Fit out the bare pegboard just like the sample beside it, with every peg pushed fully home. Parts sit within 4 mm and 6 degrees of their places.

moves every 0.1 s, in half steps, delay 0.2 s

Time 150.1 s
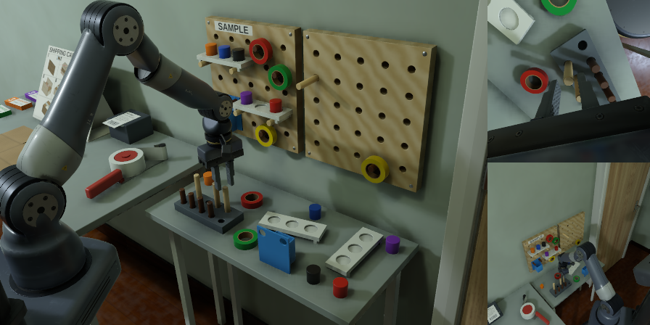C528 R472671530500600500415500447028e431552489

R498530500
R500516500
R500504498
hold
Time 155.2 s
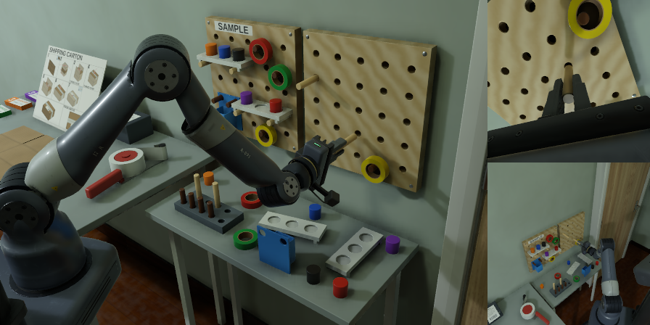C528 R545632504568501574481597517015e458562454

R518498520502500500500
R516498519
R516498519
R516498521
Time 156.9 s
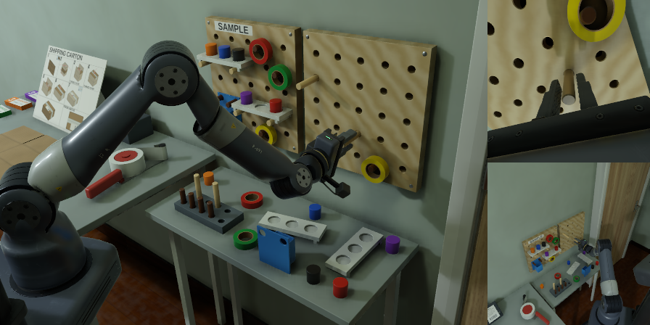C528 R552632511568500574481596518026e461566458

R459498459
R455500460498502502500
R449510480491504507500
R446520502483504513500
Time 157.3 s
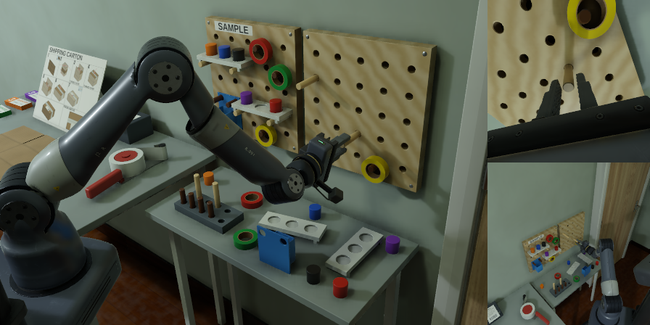C528 R546632505568500574481596518026e459563455

R442530523477506516500
R435534535472508520500
R430538542472508524500
R430540542472508524503
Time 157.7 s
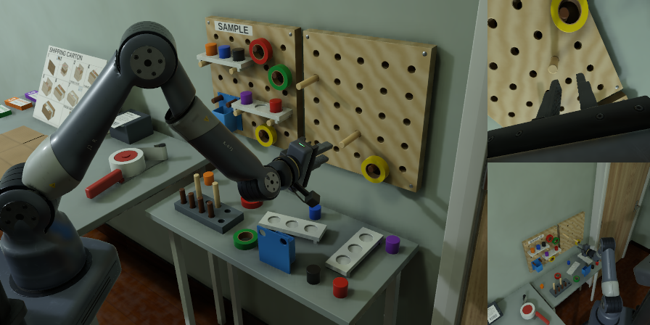C528 R535636505570514570473596508026e452555456

R432538541472508522500
R431538538470508524500
R433536535470506524500
R433534535472504526500
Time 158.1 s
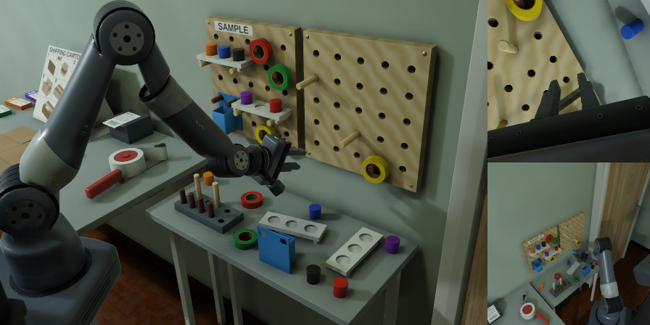C528 R519645513569540560457590489029e441547465

R433532535474502528500
R433530533476500528500
R437526529476500528500
R444524525474500526500
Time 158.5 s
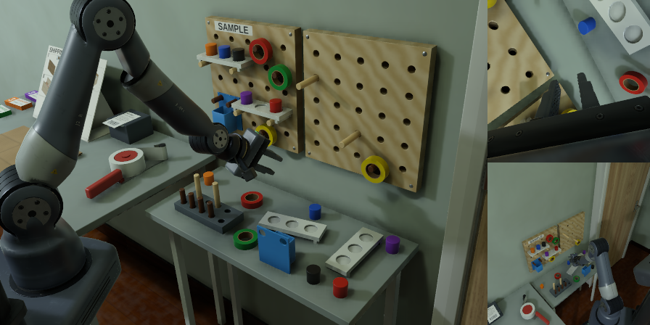C528 R504653521561565546440576473029e432543471

R442524525474500528500
R440522523474500528500
R438522523476498528500
R438522523476498528500
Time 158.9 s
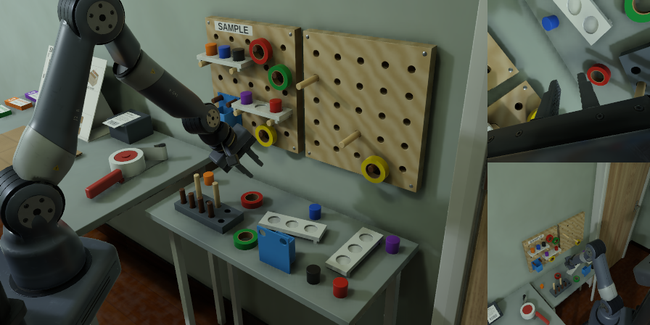C528 R492658526546583531427555460029e426542477

R440522523477498530500
R440520523479498532500
R444520519481498533500
R446520520483498531500
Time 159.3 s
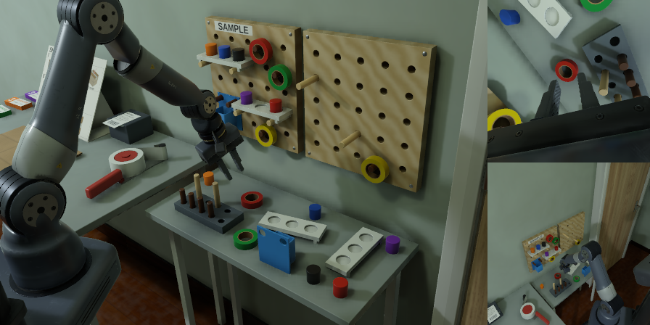C528 R478663532526595515418530451029e424544483

R456520516486498525500
R469516511491498517500
R484508505495498510500
hold
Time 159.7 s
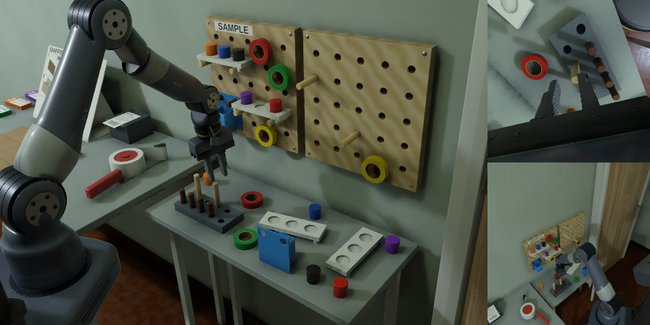C528 R467667536506600503415507447029e426549490

hold
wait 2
R500500498
R502500496
hold
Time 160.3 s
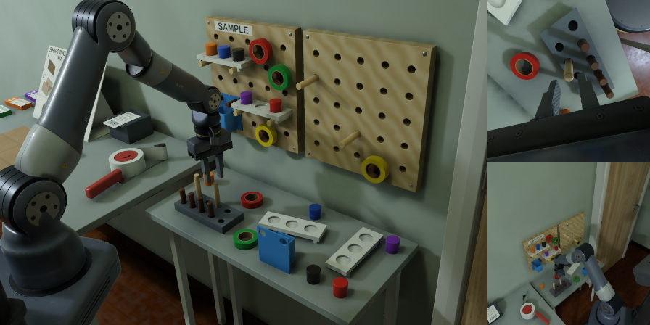C528 R465669537500600500416500446029e426550492

hold
hold
R498514498500502500500
R498530496
R498540498
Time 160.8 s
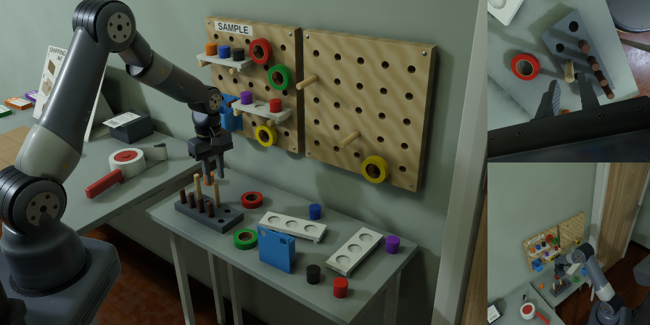C528 R465669537500600500416500446029e427550492

R498544498
R498542498
R500530498
R500516500
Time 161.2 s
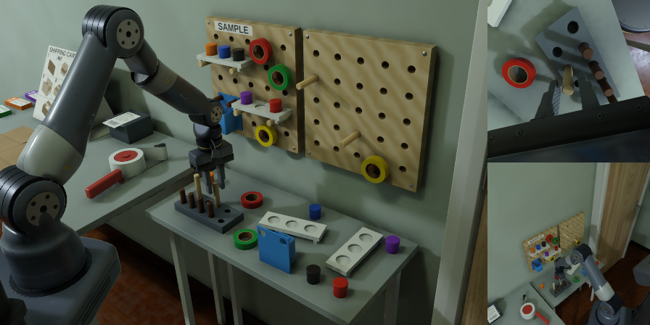C528 R465678536500600500415500447029e429554495

R500504500
hold
hold
R498498498500500500471
hold
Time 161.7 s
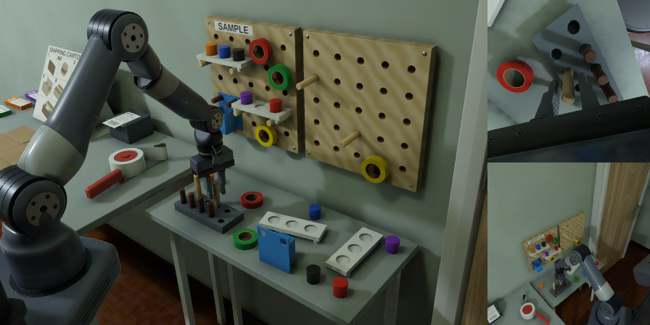C528 R465681536500600500415500447029e431557497

hold
R500500500
R500496500
R500480498
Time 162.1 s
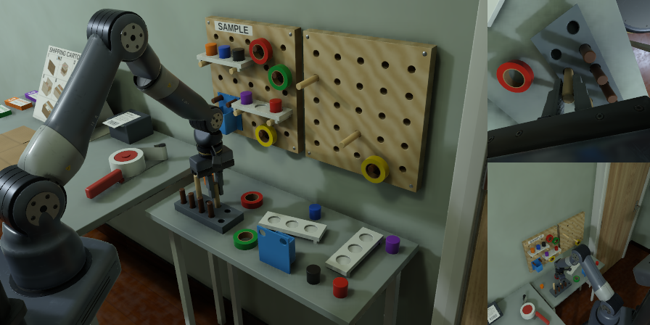C528 R465681536500600500415500447015e431557497

R502462498502500498500
R511458493505500492500
R525466486505502486500
R544468478510504479500
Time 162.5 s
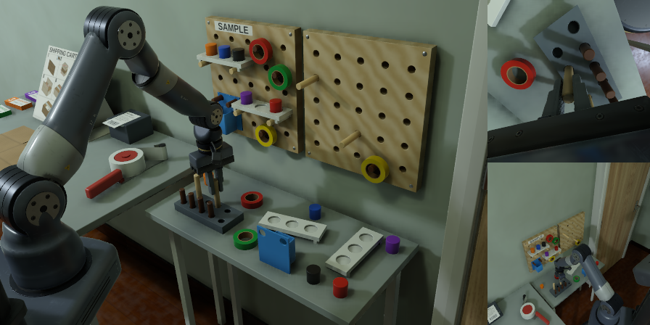C528 R465679536500600500415500447015e429554495

R559472471514504471500
R567472467515504467500
R571470464515504467500
R575468462519502467500
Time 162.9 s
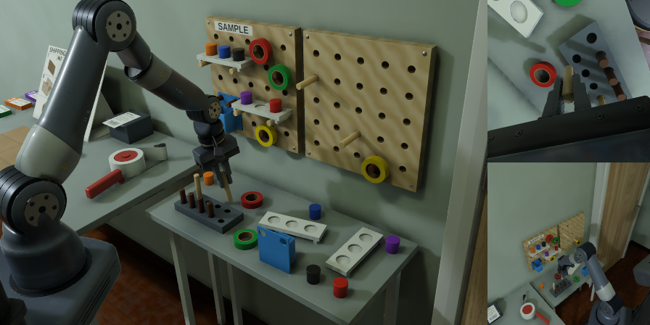C528 R474670532516598508415518450015e428548488

R578466460521502468500
R576466460523502470500
R573466462524500472500
R569468462524500472500
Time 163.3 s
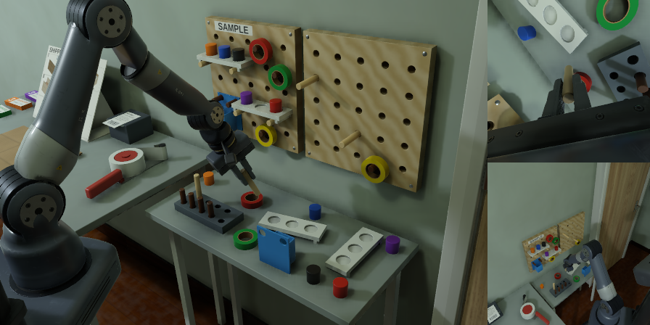C528 R491664524540590520422544456015e428544480

R569468462524500472500
R572466458524500472500
R576462452524502472500
R578460452524500472500
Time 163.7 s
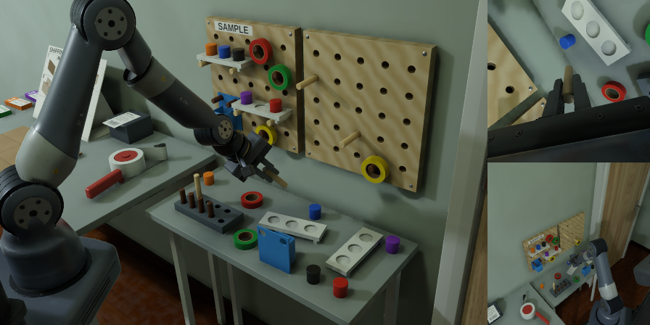C528 R504658517555576534432565465015e433544472

R580456450526498472500
R583452447528494474500
R581450444528492478500
R579450444526490478500
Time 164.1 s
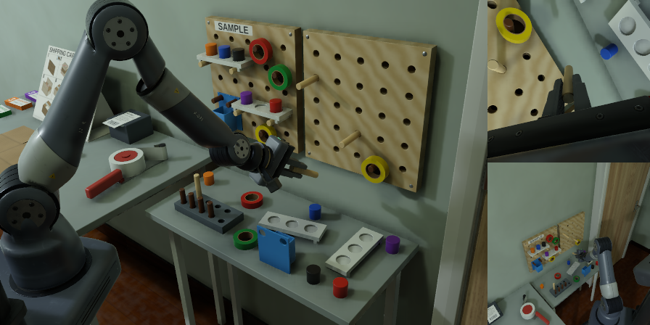C528 R524649506570552549450584482015e441547463

R579452442526490478500
R583456445528490478500
R584464451526490480500
R586474459524490482500
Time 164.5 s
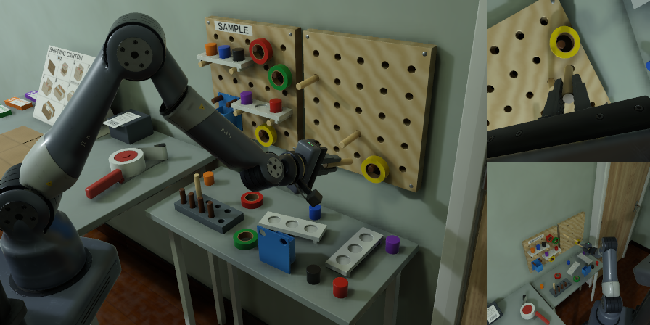C528 R542638494572529563465594497015e451553452

R579484466521492484500
R558492477517494487500
R537496487511496493500
R521496494
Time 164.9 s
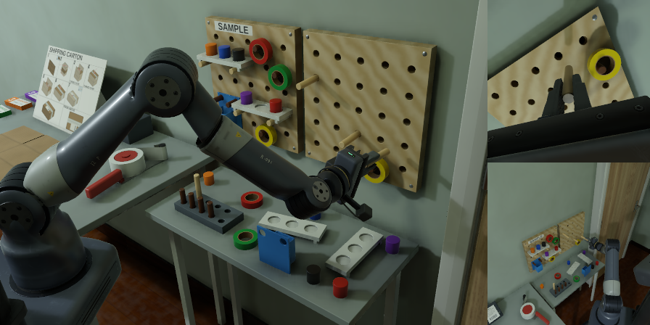C528 R561632485570507572478597513015e463567444

R504498498502500498500
hold
hold
hold
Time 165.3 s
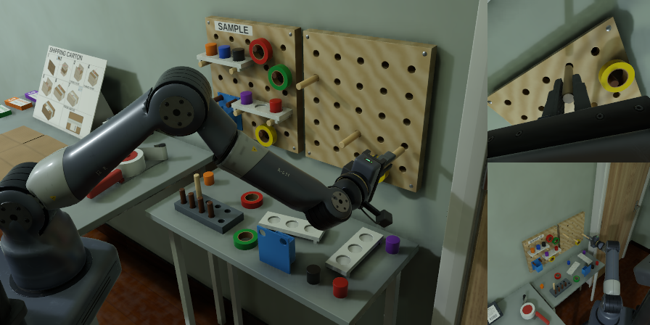C528 R567631483568500573481597518015e466573442

hold
R498498502
R498496504
hold
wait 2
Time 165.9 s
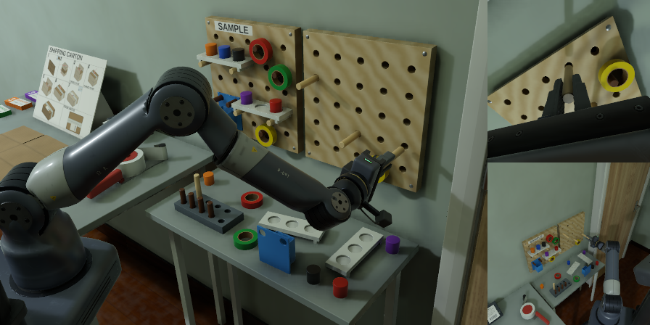C528 R567631484568500573481596518015e466573442

R505498510
R514500519502500502500
R518500522
R516498519500500500500
R514496519
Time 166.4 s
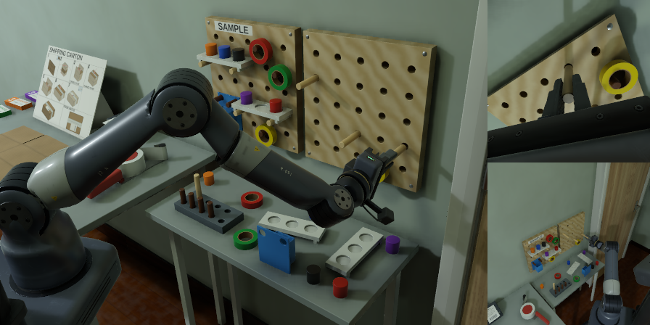C528 R569632486568500573479596519015e467574444

R518498524
R518498524
R518498524
R513498517
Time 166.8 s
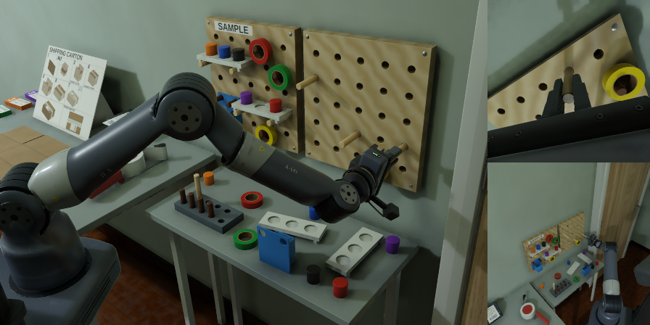C528 R573632490568500573480596518015e468577446

hold
hold
R503498506
R500498504500500500511
hold
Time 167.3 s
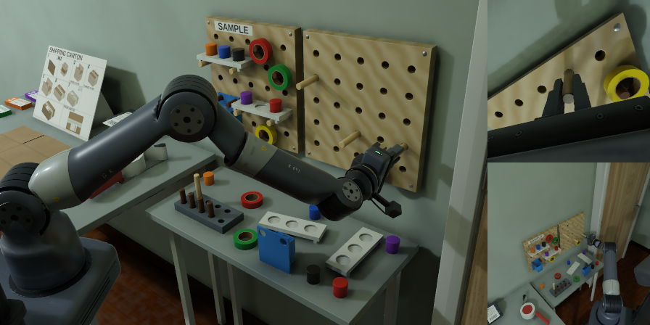C528 R574632491568500573480596518015e469578447

R498498502
hold
R494498496
R483498485
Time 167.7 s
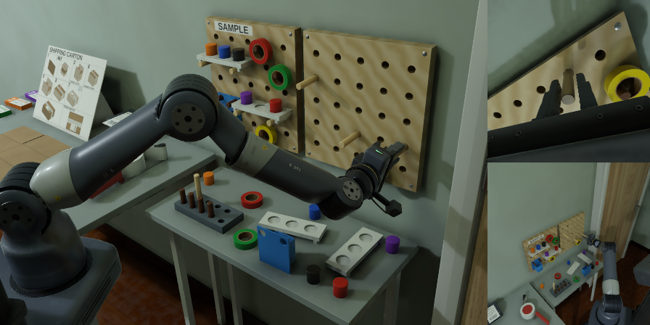C528 R574632492568500573480596518026e469578447

R470498471
R459498461
R453502460498502500500
R445510481490502503500
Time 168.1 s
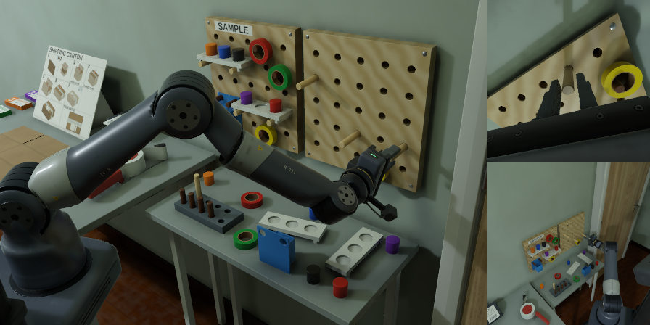C528 R570632487568500573480596518026e468576445

R438520503483504509500
R430530526477506512500
R418540541471506514500
R416544549471506516500
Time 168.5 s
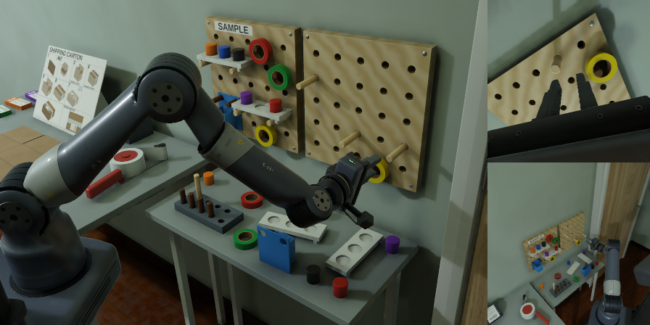C528 R559634483570507571477597512026e462567443

R414546551469506515500
R414546549469506515500
R414544547468506517503
R414542547468506517500
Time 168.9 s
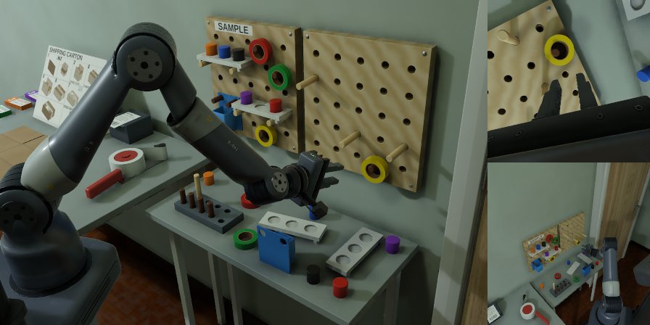C528 R538645494571534562465593489026e453556451

R412542547469506515500
R410542545470504518500
R412540541472502522500
R419534537472498524500
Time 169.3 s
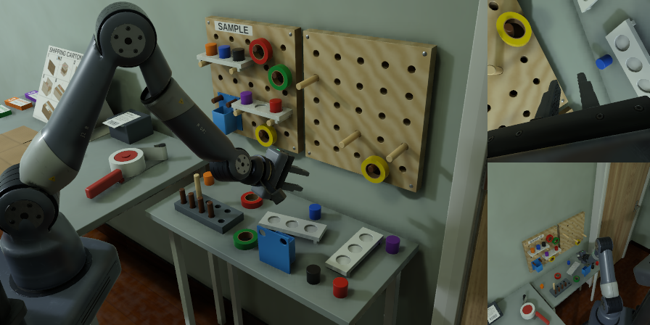C528 R519655504568555548454583470029e444549462

R427528532474494526500
R429524528474494526500
R432524526474494526500
R429524528474494526500
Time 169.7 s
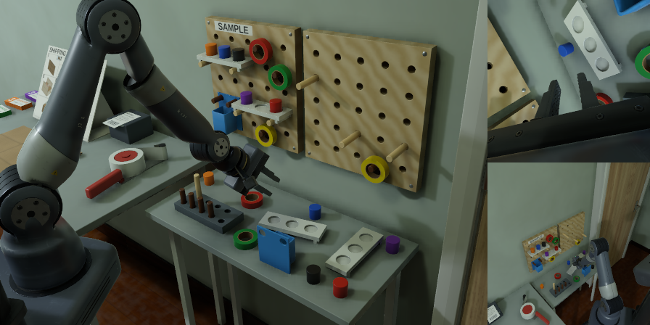C528 R502662511555575536441565453029e435545470

R427524528474494526500
R425524528476494526500
R424526526476494526500
R428524524478492528500
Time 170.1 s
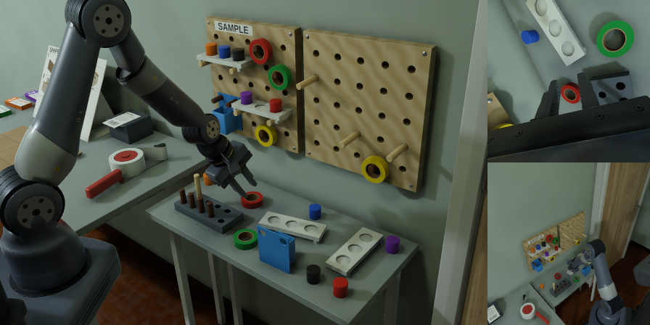C528 R488667516540589523434545440029e429543476

R428520522481492531500
R432520522485492531500
R436522523487492531500
R452522518490494525500
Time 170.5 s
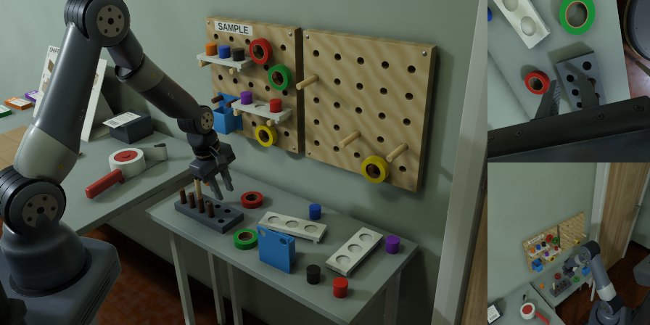C528 R470672522517598507430517430029e426545483

R467516509493496517500
R482508505495498510500
hold
hold
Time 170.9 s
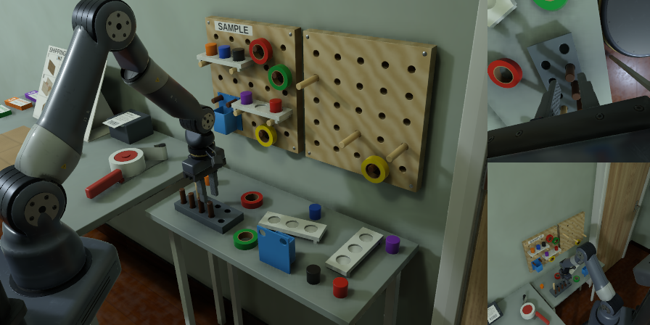C528 R461676525500600500432500427029e427549489

R500500498
hold
hold
R502500496
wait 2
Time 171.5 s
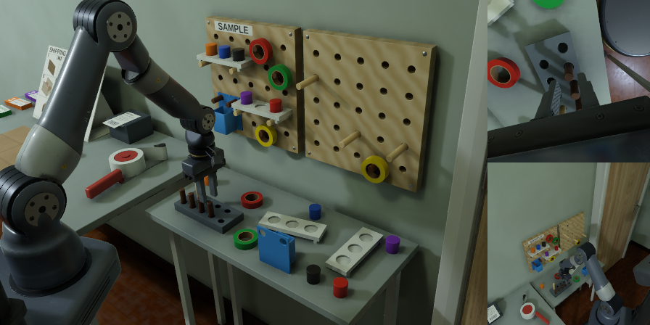C528 R460677526500600500432500427029e428550490

hold
R500518498
R500536496
R500542498
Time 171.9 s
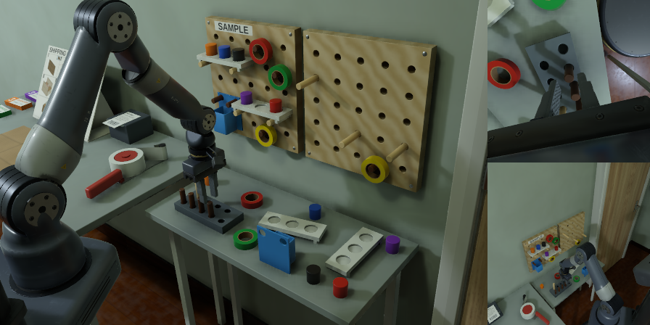C528 R461677525500600500432500427029e428550490

R498536498
R498522500
hold
hold
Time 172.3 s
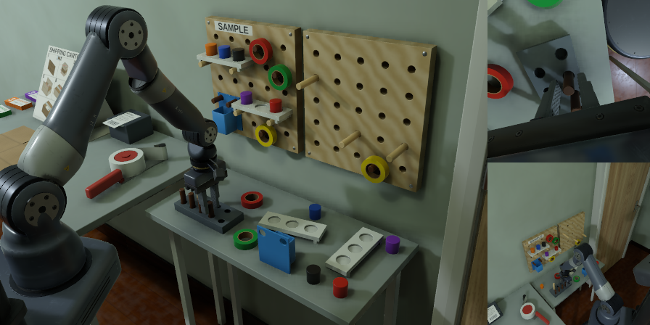C528 R461686525500600499432499427029e431555493

hold
R500498498502500500471
hold
hold
hold
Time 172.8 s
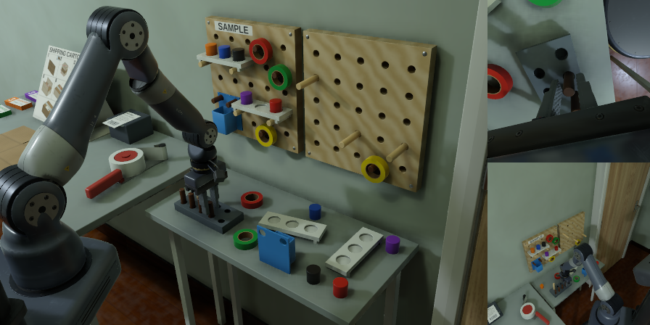C528 R461686525500600500432500427021e432555493

hold
hold
R498488498
R498470498
R504458500502500496500
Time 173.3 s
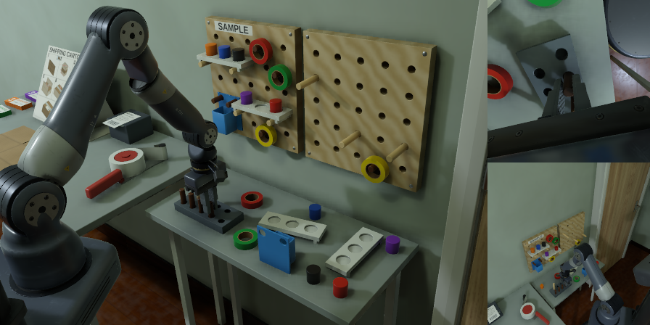C528 R461686525500600500432500427015e432555493

R514460503507500491500
R528464502511502483500
R542466503516502475500
R550466506521500470500
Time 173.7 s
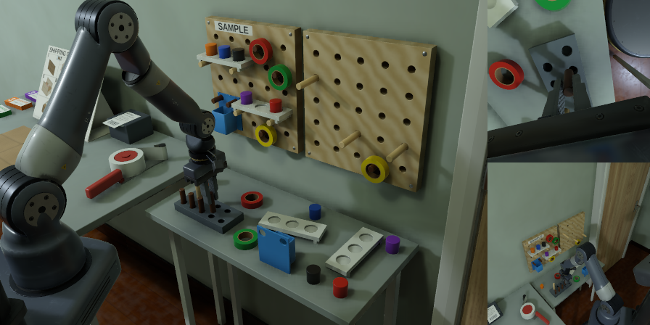C528 R463678525505600504432506427015e429550490

R552466506523500470500
R554464506525502470500
R556464507526502472500
R554466506526500472500
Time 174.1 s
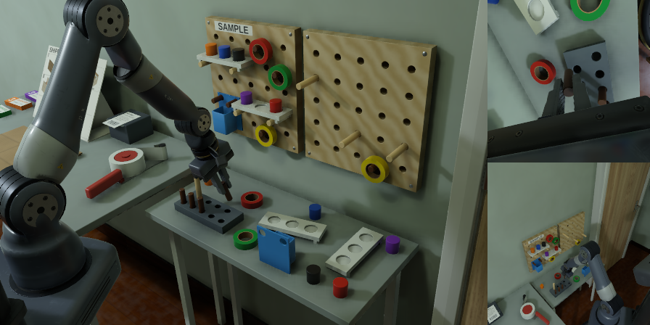C528 R474670527526595520435532431015e426545484

R552466504526500472500
R552466504526500474500
R552464502526500474500
R554462500526502472500
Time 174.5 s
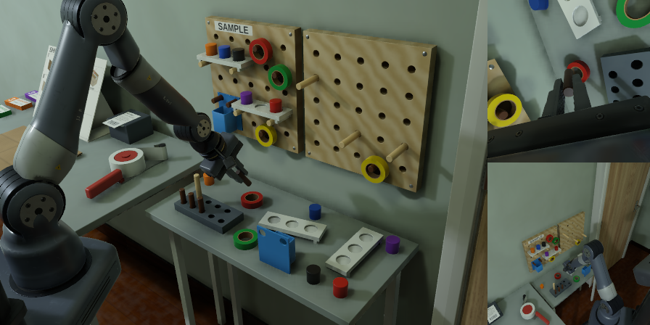C528 R484664528543583536443555439015e427543479

R556460499526502472500
R556458499526500472500
R556456499526498474500
R556456499528496474500
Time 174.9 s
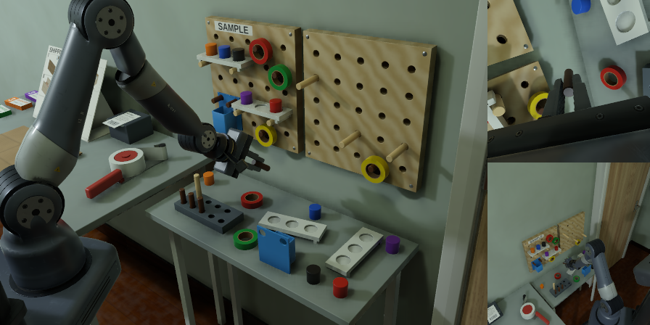C528 R498655529559562552458579455015e430544476

R554456498528496474500
R554454496528496474500
R555452494528494476500
R555452492530494476500
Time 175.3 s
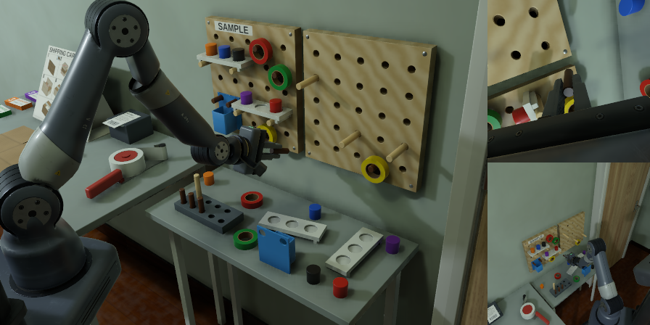C528 R510645529567537564475593472015e437548474

R551454494528496476500
R545460494524496478500
R535470495519496484500
R520480496513498489500
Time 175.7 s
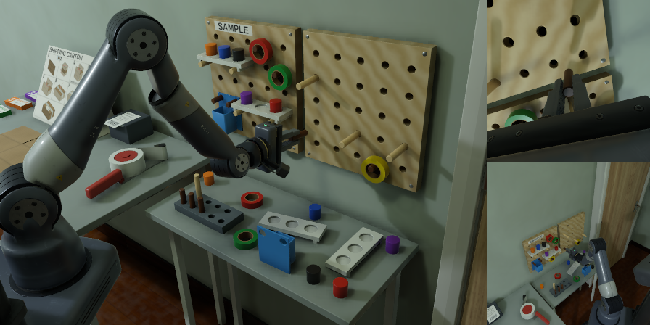C528 R522635528569510572493599492015e446553471

hold
hold
hold
hold
